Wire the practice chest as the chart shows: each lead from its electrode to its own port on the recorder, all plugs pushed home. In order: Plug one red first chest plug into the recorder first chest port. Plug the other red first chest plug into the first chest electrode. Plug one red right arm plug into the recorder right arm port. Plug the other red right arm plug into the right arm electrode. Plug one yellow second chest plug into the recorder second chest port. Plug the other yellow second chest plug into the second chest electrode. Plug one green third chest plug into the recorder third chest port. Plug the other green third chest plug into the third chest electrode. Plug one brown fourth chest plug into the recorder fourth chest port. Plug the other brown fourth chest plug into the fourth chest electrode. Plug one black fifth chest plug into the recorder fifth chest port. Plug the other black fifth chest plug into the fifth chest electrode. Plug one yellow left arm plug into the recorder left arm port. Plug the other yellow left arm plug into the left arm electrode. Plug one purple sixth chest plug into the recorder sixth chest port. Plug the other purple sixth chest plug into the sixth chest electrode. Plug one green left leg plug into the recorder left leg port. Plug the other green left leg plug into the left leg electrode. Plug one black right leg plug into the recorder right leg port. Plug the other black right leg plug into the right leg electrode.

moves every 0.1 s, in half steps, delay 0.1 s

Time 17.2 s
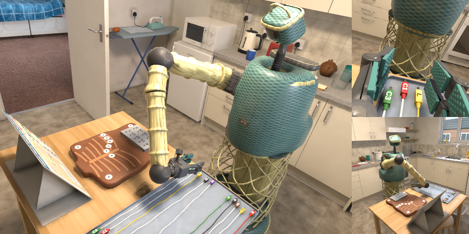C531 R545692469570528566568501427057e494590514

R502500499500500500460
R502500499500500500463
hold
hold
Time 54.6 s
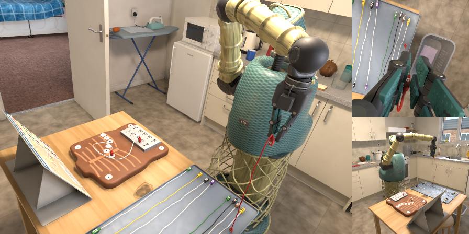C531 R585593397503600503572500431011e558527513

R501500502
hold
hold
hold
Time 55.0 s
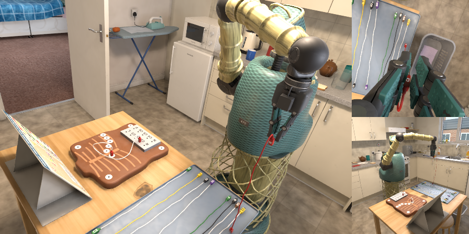C531 R585593397503600503572500431011e558527513

R503498512496500501500
R505496524497500503500
R505492530497500503500
R505490526497500503500
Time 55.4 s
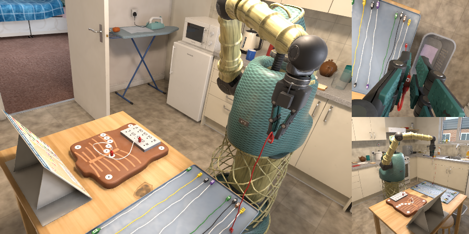C531 R586592402501600501572500431011e558524518

R502470514
R498442509e504492513
R491422519e498488523
R480416533e494482537
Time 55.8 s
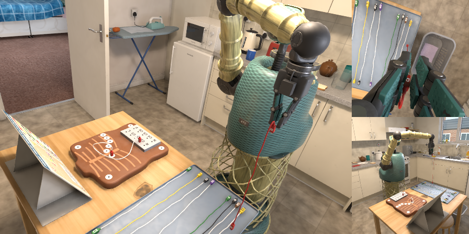C531 R585581405500600500572500431011e559521523

R475416543e492480544
R474420545e492482544
R475440545e491484542
R474462545e486486544
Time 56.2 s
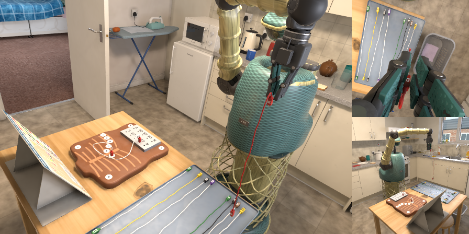C531 R579564416500600500572499431011e557517532

R465490560e472486560
R454510578e458488579
R448520588e453490589
R448520588e455494588
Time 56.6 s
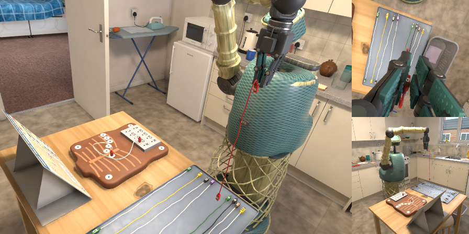C531 R570566430500600499572499431011e549515548

R452522585e459498587
R452522587e461504586
R450520587e461506588
R448520588e440520582
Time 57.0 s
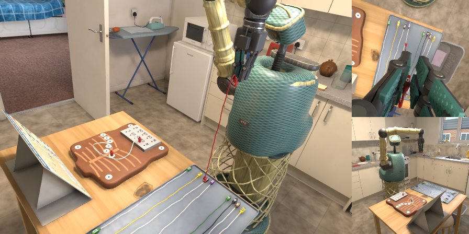C531 R558571451500600499572499431011e540515568

R450520585e427534579
R447522584e438534580
R450520585e456528584
R454518586e447538582
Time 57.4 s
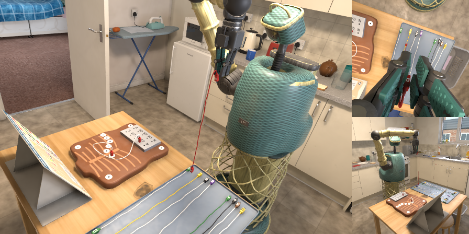C531 R548575467501600499572499431011e526522586

R452520587e435552579
R449524582e448552580
R459522568e469538565
R473518551
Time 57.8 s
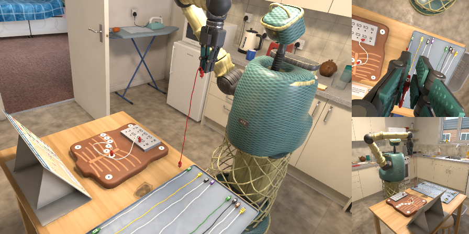C531 R537581486501600499572499431011e515532603

R478518540
R476522540
R473522543
R476522540e483530540
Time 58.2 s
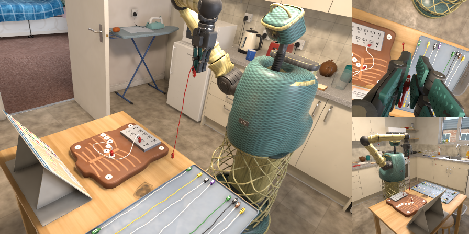C531 R533585494500600500572500431011e513537613

R483524520
R486532496
R483540471
R476548453
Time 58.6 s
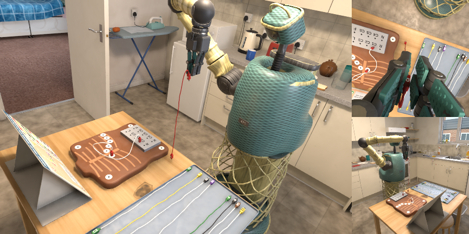C531 R529592495500600500572500431011e510540613

R466548433e478502438
R461542417e476502424
R457538410499500502500e481500420
R455538411497500503500e483502421
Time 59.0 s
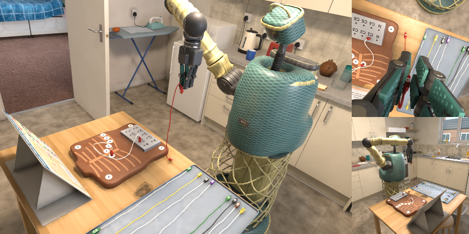C531 R519603476500600501572500431011e505540597

R453538416493500504500e488502429
R447538418493500506500e497496432
R445538418493500506500
R447538418493500506500
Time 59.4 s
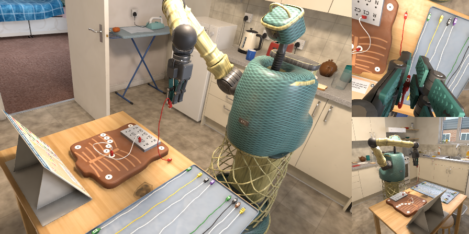C531 R509610460498600498572500431011e503540581

R445538418492500507500e487518433
R446536422492500507500e485522436
R457530438493500506500e491518446
R470520455e495512462
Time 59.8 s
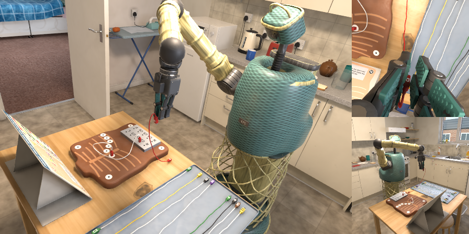C531 R498618443494600493573500431011e501544568

R486508475497500503500e496506480
hold
hold
hold
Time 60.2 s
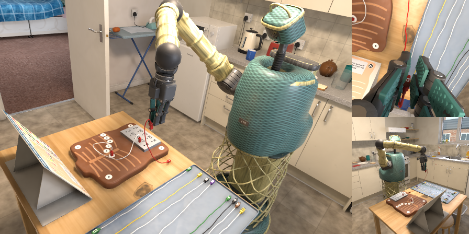C531 R497619441493599492573500431011e500545565

hold
hold
R500508513
R495522526499500502500
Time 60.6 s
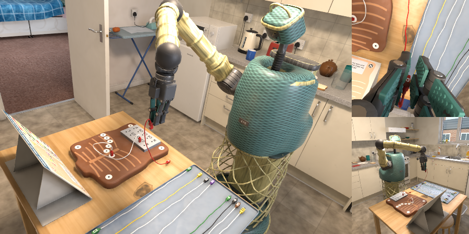C531 R497620442493599492573500431011e500545566

R491538548497500503500
R489552564495500504500e482514566
R489562576495500504500e478522575
R488566581497500503500e481524578
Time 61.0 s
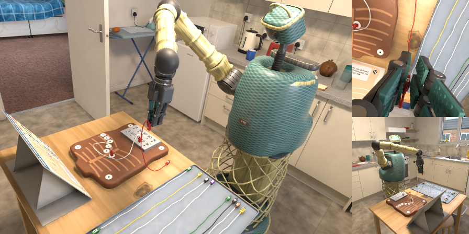C531 R494632457490599489572500431011e497548579

R487566583497500505500e483524578
R486566581495500506500e485526577
R486568581495500506500e485530579
R487568583497500503500
